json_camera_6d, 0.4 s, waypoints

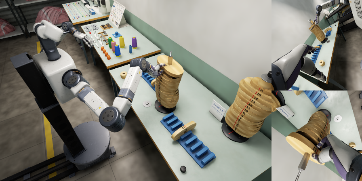R 172 -146 1026, 74 -47 48, 2 73 69, 8, tips 16 31 125, 15 64 125, 7 45 63, -10 43 56, -22 41 51. L -420 -365 1381, 35 78 51, -80 -4 60, 96, tips 15 12 123, 21 -106 124, 4 -106 125, -13 -107 122, -28 -104 102. Base. Camera 998, -6 -72 -69
{"right": {"position": [0.172, -0.146, 1.026], "rotation": [0.668, 0.499, -0.551, 0.022, 0.728, 0.685], "gripper": 0.008, "thumb": [0.016, 0.031, 0.125], "index": [0.015, 0.064, 0.125], "middle": [0.007, 0.045, 0.063], "ring": [-0.010, 0.043, 0.056], "little": [-0.022, 0.041, 0.051]}, "left": {"position": [-0.420, -0.365, 1.381], "rotation": [-0.489, 0.621, -0.612, -0.799, -0.037, 0.601], "gripper": 0.096, "thumb": [0.015, 0.012, 0.123], "index": [0.021, -0.106, 0.124], "middle": [0.004, -0.106, 0.125], "ring": [-0.013, -0.107, 0.122], "little": [-0.028, -0.104, 0.102]}, "base": [0.000, 0.000, 0.000]}

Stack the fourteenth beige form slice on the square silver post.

{"right": {"position": [0.171, -0.146, 1.026], "rotation": [0.662, 0.495, -0.563, 0.036, 0.729, 0.684], "gripper": 0.014, "thumb": [0.016, 0.028, 0.125], "index": [0.016, 0.067, 0.125], "middle": [0.007, 0.045, 0.063], "ring": [-0.011, 0.042, 0.056], "little": [-0.021, 0.041, 0.051]}, "left": {"position": [-0.420, -0.365, 1.382], "rotation": [-0.482, 0.624, -0.616, -0.802, -0.032, 0.596], "gripper": 0.096, "thumb": [0.015, 0.012, 0.123], "index": [0.021, -0.106, 0.124], "middle": [0.004, -0.106, 0.125], "ring": [-0.013, -0.107, 0.122], "little": [-0.028, -0.104, 0.102]}, "base": [-0.001, 0.000, 0.000]}
